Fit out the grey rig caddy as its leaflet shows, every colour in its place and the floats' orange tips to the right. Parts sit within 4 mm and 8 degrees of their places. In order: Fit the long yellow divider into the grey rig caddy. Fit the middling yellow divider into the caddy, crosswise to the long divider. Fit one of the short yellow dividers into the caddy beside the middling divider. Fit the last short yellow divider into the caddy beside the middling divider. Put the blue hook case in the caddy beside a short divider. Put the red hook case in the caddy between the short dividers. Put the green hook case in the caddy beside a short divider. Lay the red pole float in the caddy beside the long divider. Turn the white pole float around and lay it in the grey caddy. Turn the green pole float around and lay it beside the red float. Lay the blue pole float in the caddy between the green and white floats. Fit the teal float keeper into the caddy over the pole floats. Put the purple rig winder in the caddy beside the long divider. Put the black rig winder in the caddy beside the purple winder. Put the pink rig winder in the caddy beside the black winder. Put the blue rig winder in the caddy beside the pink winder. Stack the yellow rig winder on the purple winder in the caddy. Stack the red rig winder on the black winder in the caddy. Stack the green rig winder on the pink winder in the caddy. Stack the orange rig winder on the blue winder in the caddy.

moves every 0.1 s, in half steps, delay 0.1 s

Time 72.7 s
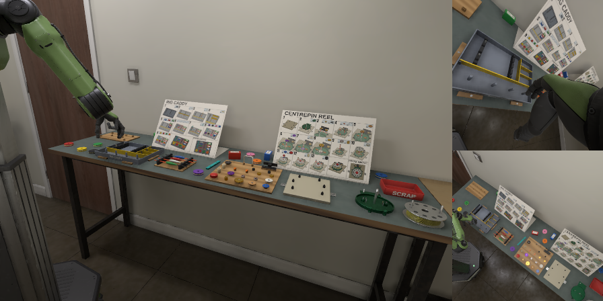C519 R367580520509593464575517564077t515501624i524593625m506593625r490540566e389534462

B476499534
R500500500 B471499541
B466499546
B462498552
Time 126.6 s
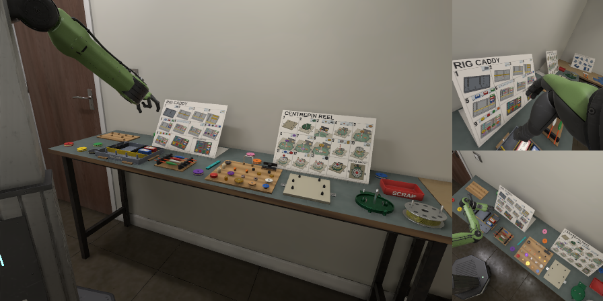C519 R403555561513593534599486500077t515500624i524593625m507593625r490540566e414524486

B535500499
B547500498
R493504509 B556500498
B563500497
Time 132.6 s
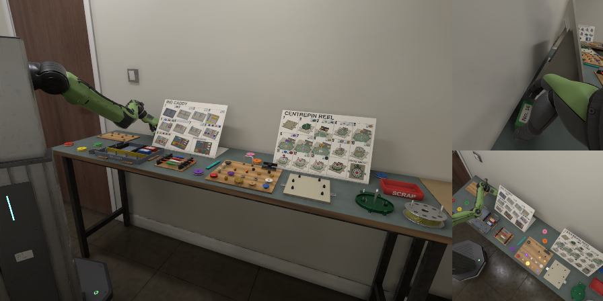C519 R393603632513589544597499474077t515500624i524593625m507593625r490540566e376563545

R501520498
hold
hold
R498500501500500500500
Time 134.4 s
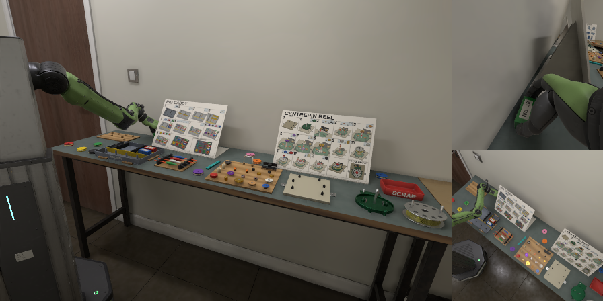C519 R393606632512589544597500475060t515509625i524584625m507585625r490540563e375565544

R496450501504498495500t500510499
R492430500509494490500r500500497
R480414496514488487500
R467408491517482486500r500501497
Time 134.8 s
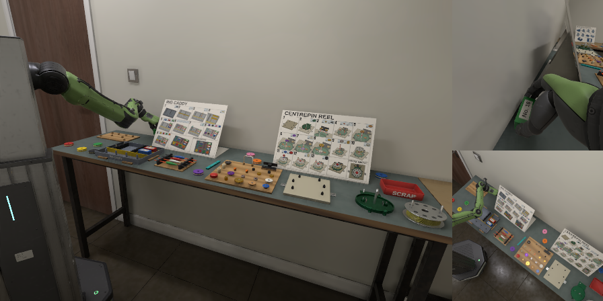C519 R392597632514587547597497476059t515509624i524584625m507584626r490540560e378563544

R455410483519478485500
R446416476519474485500
R437424467517472486500t501511500i499495500r500501499
R432432460514472487500
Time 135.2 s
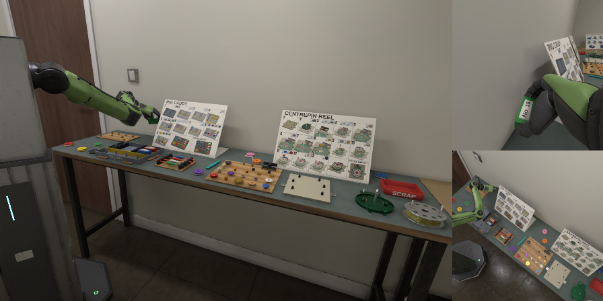C519 R384579630515579560599489490059t515509624i524584625m507584626r490541557e387559540

R429440450514472487500
R428448446512470489500r500501499
R428456440509468490500
R428462433507468491500
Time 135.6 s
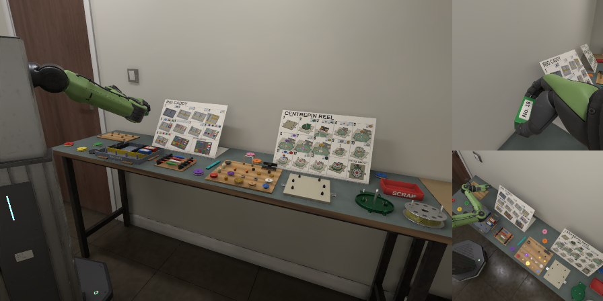C519 R370566620508571570598480509059t515509625i524584626m507584626r490542556e394554537

R429468428507468491500
R436472427504470493500
R445480432504472495500
R456486444501478496500
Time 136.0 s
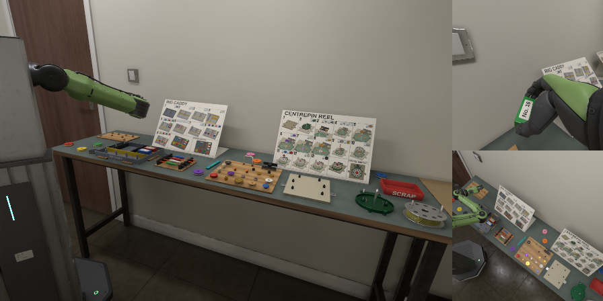C519 R356558606497568574592473528059t515509625i524584626m507584626r490543556e399548534

R474492466501486498500
hold
hold
hold
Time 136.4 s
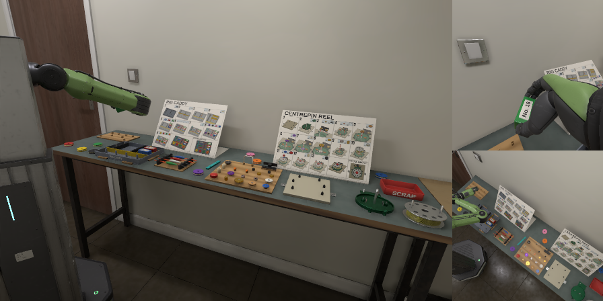C519 R349556598490567574588471538059t515509625i524584626m507584626r490543556e401545534

B499500499
B492500490
B478500474
B462501455
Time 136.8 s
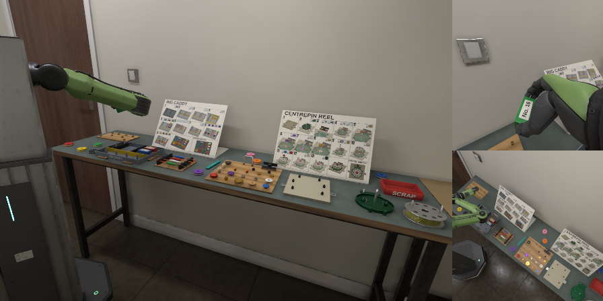C519 R351557598491567573588471537059t515509625i524584626m507584626r490543556e402546532

R507496490 B450503441
R507496490 B443504432
B441504431
R498498499500500500500 B445503438
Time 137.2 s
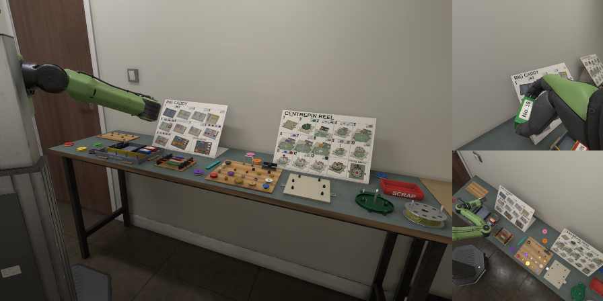C519 R383557574502567574593471523059t515509625i524584626m507584626r490543556e423546501

B454502448
B467501462
R496502505 B482501479
R496502507 B492500499
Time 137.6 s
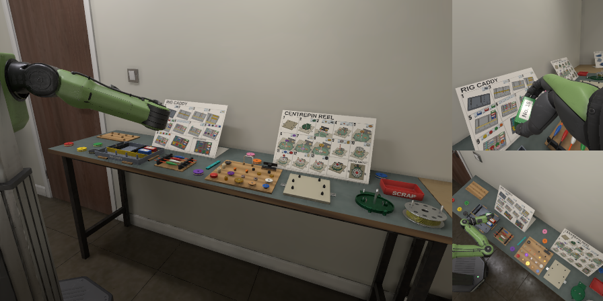C519 R411556543514567573595471508059t515509625i524584626m507584626r490543556e440545467

R495502509 B491500518
B482500535
B471499550
R500494492 B463498563
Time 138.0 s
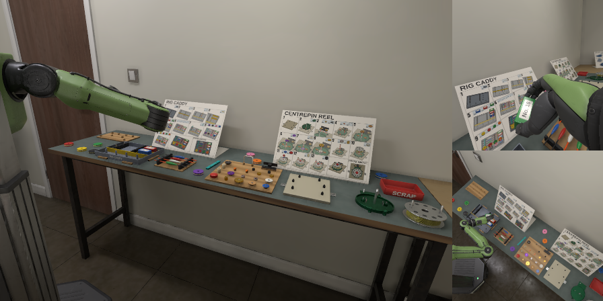C519 R408557543511568573595471512059t515509625i524584626m507584626r490543556e439546466

B458498572
R498500501 B456497575
R498502501500500500500 B456497576
R498500499 B457497574
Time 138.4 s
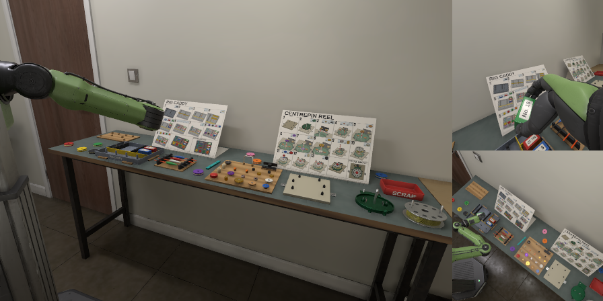C519 R387556540497567574591471529059t515509625i524584626m507584626r490543556e432546470

B461498565
R500500500 B468498555
B476499542
B485499526
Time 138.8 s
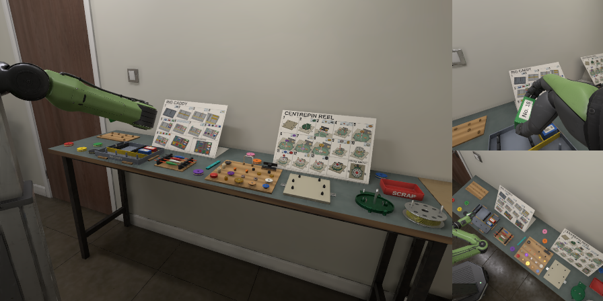C519 R367556533483567572584472546059t515509625i524584626m507584626r490543556e425547474

R499502502
hold
hold
hold
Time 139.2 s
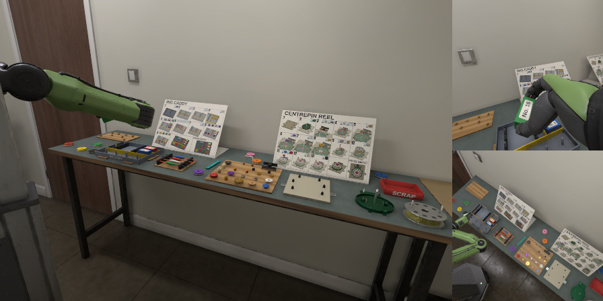C519 R363556531480567571582471550059t515509625i524584626m507584626r490543556e423546475

hold
R512502518499508502500
R526506541499518504500
R541512562498528506500
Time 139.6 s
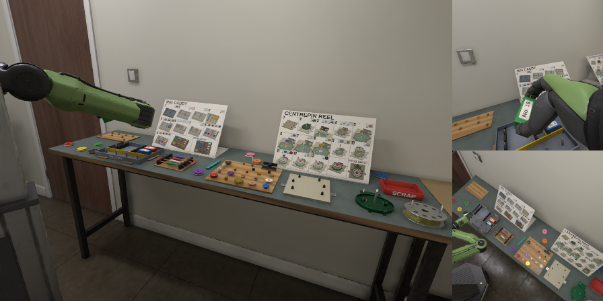C519 R364557533481567572583472548059t515509625i524584626m507584626r490543556e423546475

R549516568498532508500
R555520568496534507500
R559522563495536509500
R560526559493536509500
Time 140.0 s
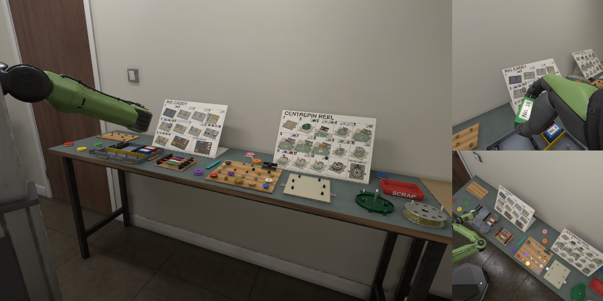C519 R373560546493568573592477530059t515509625i524584626m507584626r490543556e419551476

R560530553493534509500
R559534548491534510500
R559538542491534510500
R556542537488532511500
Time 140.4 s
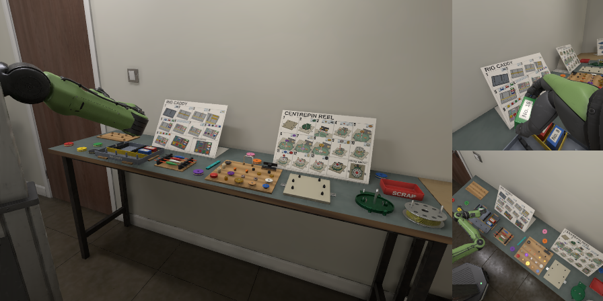C519 R386566557506572569598484508059t515509625i524584626m507584626r490543556e414555478

R554548530487530511500
R550554523485530510500
R547558518484530512500
R540564512484530512500
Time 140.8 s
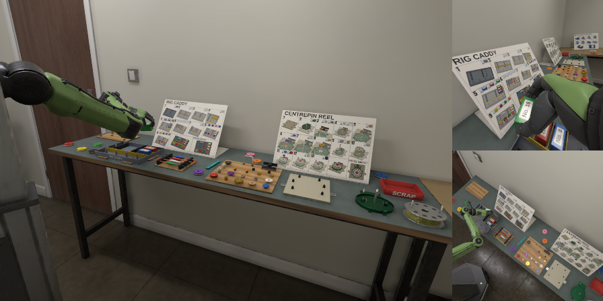C519 R397576564515579559599492487059t515509625i524584626m507584626r490543556e407558480

R534566506484528512500
R525566501485522510500
R516558496485516508500
R507534496
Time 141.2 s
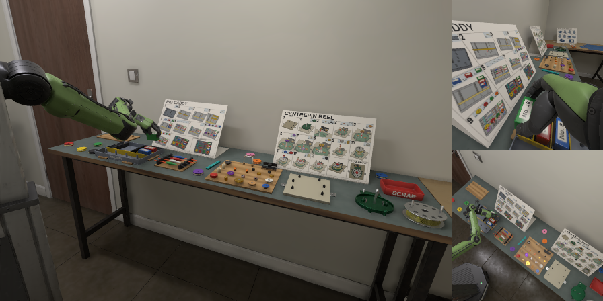C519 R405590565518587546595497469059t515509625i524584626m507584626r490543556e399560483

R501512498498502501500
hold
hold
hold
R506506495498504499500
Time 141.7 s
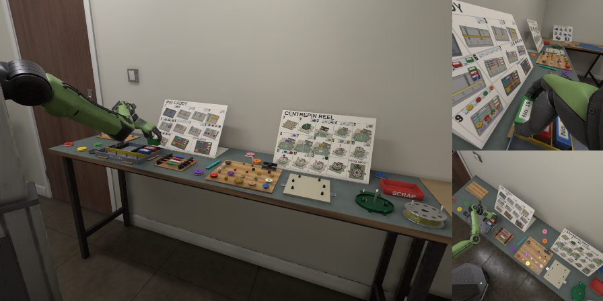C519 R405595564517589542594498466059t515509625i524584626m507584626r490543556e397561484

R513514491496506499500
R511518491
R506518495
R503518497500502500500t500511500i500495500m499495499
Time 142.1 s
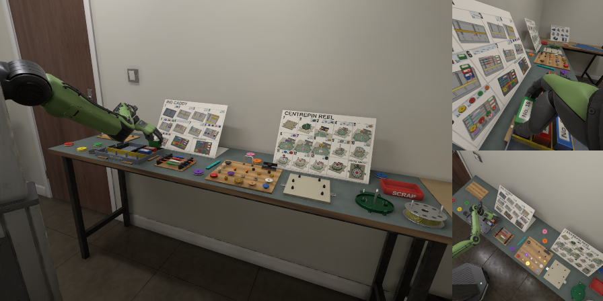C519 R407598563519589540593497463059t515509625i524584626m507584626r490543556e397561483

R501518498
R500520500
R500518500502498501500
R500512500
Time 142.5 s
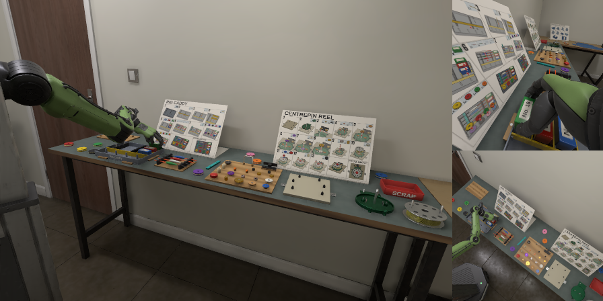C519 R408602563519590540593498463059t515509625i524584626m506584626r490543556e397563483

R498504499500500500500
hold
hold
hold
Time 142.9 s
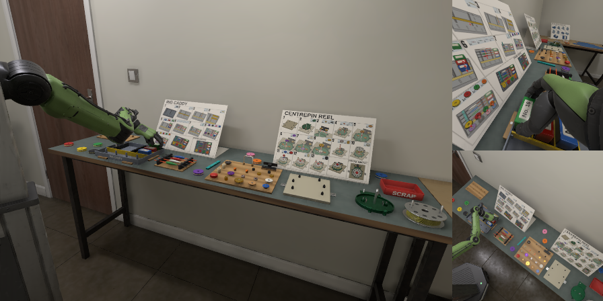C519 R408603563518589541593498463059t515509625i524584626m506584626r490543556e397563482

hold
R499502498
R499502496
R499504496
R501504498t500508499i500496500m500496499
Rt500503500i500499500m500499500
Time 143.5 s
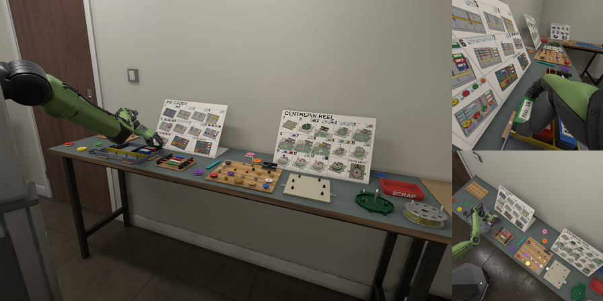C519 R408604562519589541593497463059t515509625i524584626m506584626r490543556e397564482

Rt500499500i500501500m500501500
Rt500498500i500502500m500502500
Rt500497500i500504500m500504500
hold
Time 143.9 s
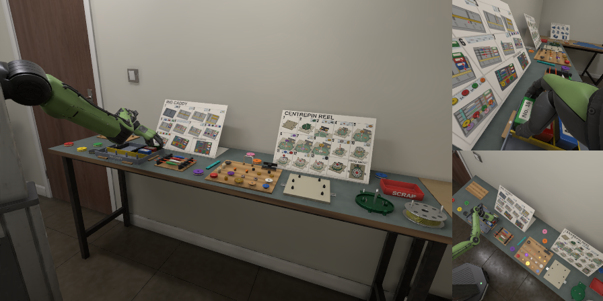C519 R408604562519589541593498463063t515507625i524586626m506585625r490543556e397564482

hold
Rm500503500
R500498500
R500492500
R500486500m500503500
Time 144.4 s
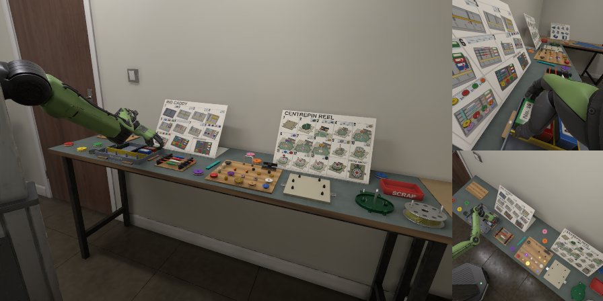C519 R407604562519589541593497463068t514505625i524588626m506588625r490543556e397564482

R498480499r500499504
R498478499500500500500i500501500m500501500r500498506
R498484499m500499500r500497507
R500492500500500500500m500499500r500499505
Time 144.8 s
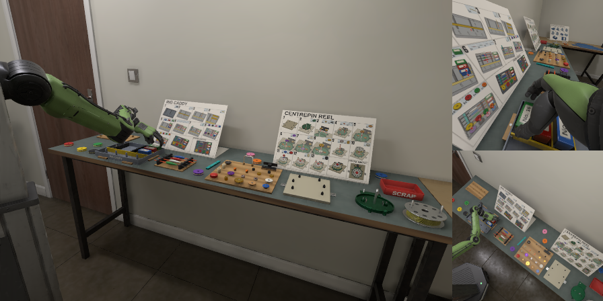C519 R407600562519589541593497463069t514505625i524589626m506590625r490541560e397563482

Rr500500504
hold
hold
R501494498t501499500r500500501
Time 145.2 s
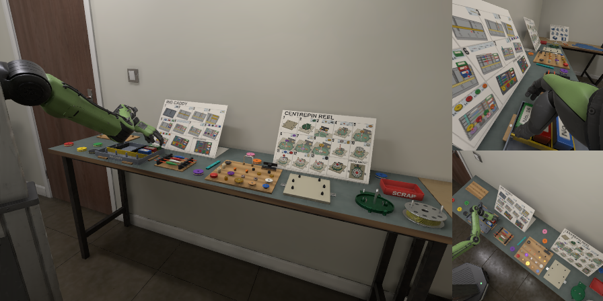C519 R407599562519589541593497462069t514505625i524589626m506589625r490540565e398562483

R501484498e500484500
R500470500e500470500
R500460500e500458500
R499452498e500456500
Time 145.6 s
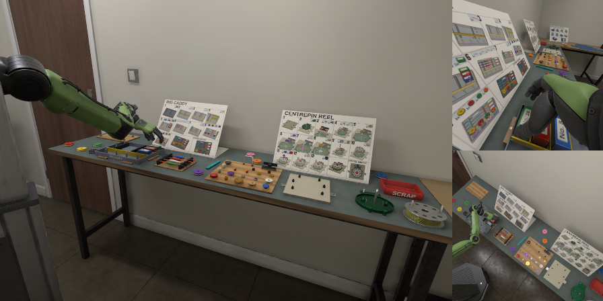C519 R407595562520589541593497462070t515504625i524589626m506589625r490540566e398559483

R500442500e501450502
R500444500e501450502
R500450500e500452500
R501452498e500452500
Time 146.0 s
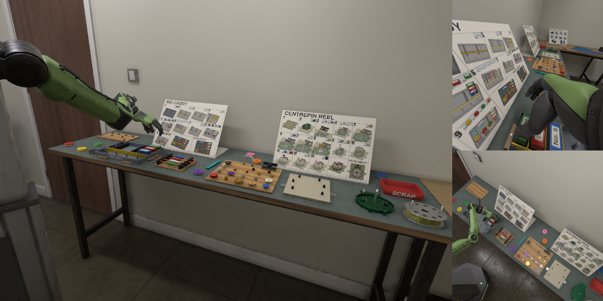C519 R407584562520589540593497462070t515504625i524589626m506589625r490540566e398549483

R501452498e500452500
R500452500e500452500
R500450500e500452500
R500452500e500452500
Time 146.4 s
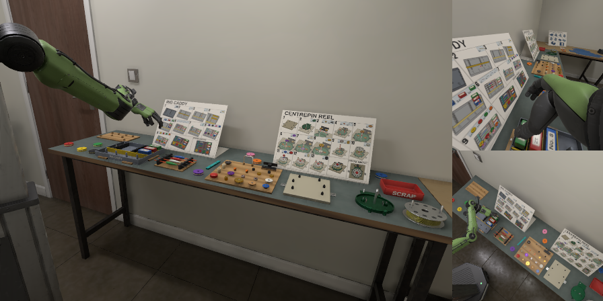C519 R407574562520589540593497462070t515504625i524589626m506589625r490540566e398539483

R501450498e500452500
R499452498e500452500
R499450498e500452500
R500452500e500452500
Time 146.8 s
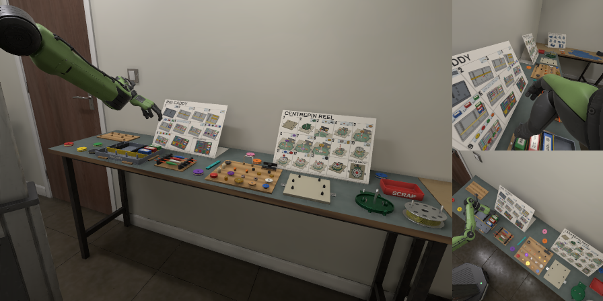C519 R407564562520589540593497462070t515504625i524589626m506589625r490540566e398529483

R500452500e500452500
R500456500e500454500
R501464498e499458498
R501474498e499468498
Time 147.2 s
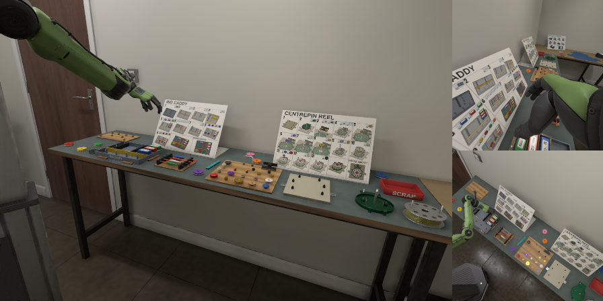C519 R407555562520589541593497462070t515504625i524589626m506589625r490540566e398519483

hold
hold
hold
hold
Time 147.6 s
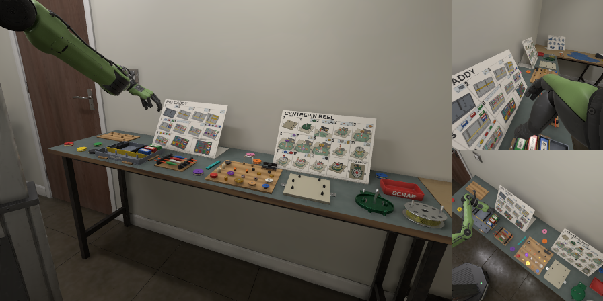C519 R407553562519589541593497462070t515504625i524589626m506589625r490540566e397515482

R500496500
Ri500499500m500498500
R503496503501494498500t500509500i500491500m500490500
R510498507499488496500t500510500i500489500m500488500
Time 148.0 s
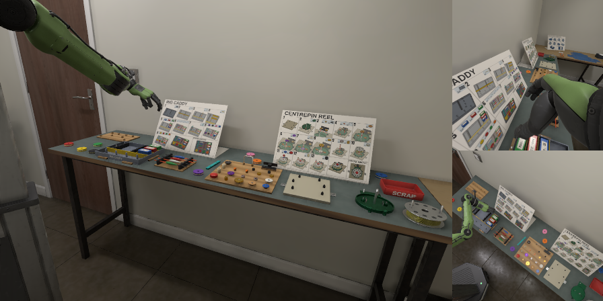C519 R407552562519589541593497463068t515504625i524588626m506588625r490540566e397515483

R516504511498478491500t500510500i500489500m500488500
R519514514499470489500t500510500i500488500m500488500
R519524514498466487500t500509500i500487500m500488500
R518528511497464489500t500510500i500487500m500488500
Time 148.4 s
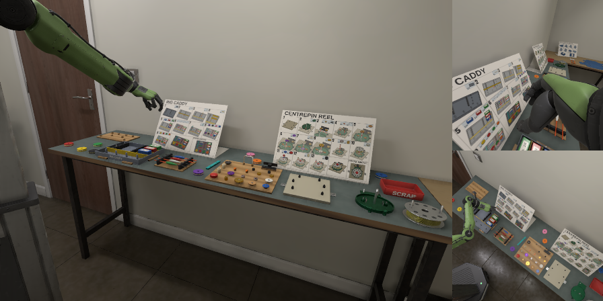C519 R411554565518589543597490479039t515518625i524573626m506572626r490540566e401515480

R514530510495464488500t500511500i500493500m500494500
R512530510495464488500
R510530507495464488500t500504499i500495499m500496499r500500499
R507530504493464488500t499504500i500498500m500498500r500499500
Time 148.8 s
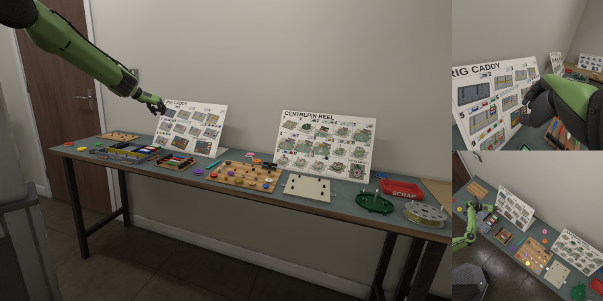C519 R414560567515589544598482504019t516529625i524563626m506564626r490540566e408516476

R504532501493464488500t500504499i500497499m500498499r500500499
R504532499493464490500t500501500i500501500m501500500r500500501
R503532497493464490500t500501500
R502532494491464489500
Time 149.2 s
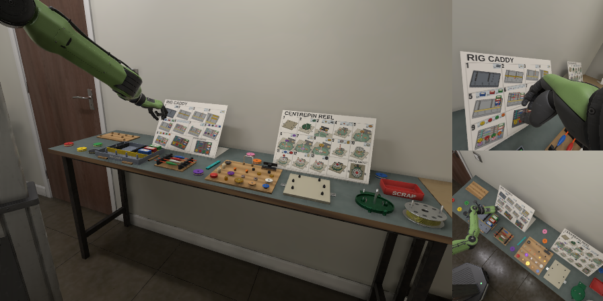C519 R415567567511590543592475530014t515532624i524561625m507561625r490540566e413516472

R498534491491464489500m499500500
R499534489491464489500m499500500
R498534485491464489500
R497534482491464489500
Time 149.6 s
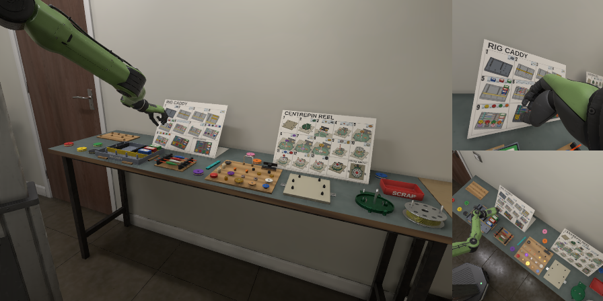C519 R415574565508592539579471554014t515532625i524562625m506561625r490540566e418515468

R495534480490464491500
R496534478490464491500
R495534474490464491500
R494534471490466491500
